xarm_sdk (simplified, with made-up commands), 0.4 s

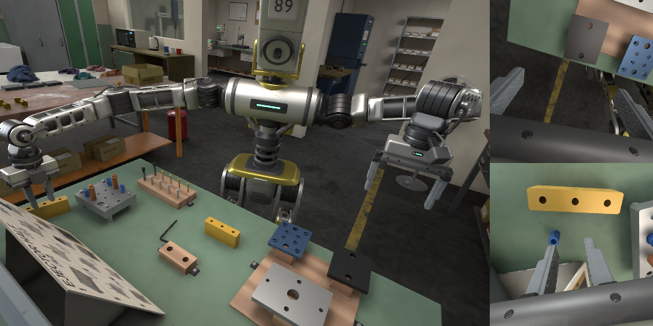R 448 -576 94, 0 1 -100, -95 30 0, 32. L 365 340 293, 0 0 -100, -26 -97 0, 110. Base. Camera 903 95 590, -86 -17 -47, -23 97 9
right.set_servo_cartesian([447.6, -575.7, 93.5, 179.9, 0.8, -107.7])
right.set_gripper_position(247)
left.set_servo_cartesian([364.8, 340.2, 292.7, -179.9, 0.0, -15.1])
left.set_gripper_position(850)
base.move(0.0, 0.0, 0.0)

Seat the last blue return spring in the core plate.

right.set_servo_cartesian([479.7, -576.2, 60.4, 180.0, 0.2, -108.2])
left.set_servo_cartesian([364.9, 340.2, 292.5, -179.9, 0.1, -15.1])
